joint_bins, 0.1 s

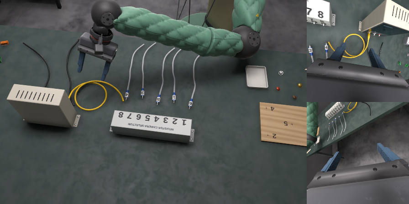R joints 34 31 -24 139 -117 87 28, 596 -56 212, 38 69 -61, 71 -64 -29, 110. L joints 51 45 -32 93 -139 93 69, 929 460 141, 48 14 -86, 66 -70 26, 70. Torso joints 616. Camera 1038 1067 901, -25 -45 -86, -85 52 -3

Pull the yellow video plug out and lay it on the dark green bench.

128 128 128 128 128 128 128 255 135 120 119 117 118 132 129 162 128
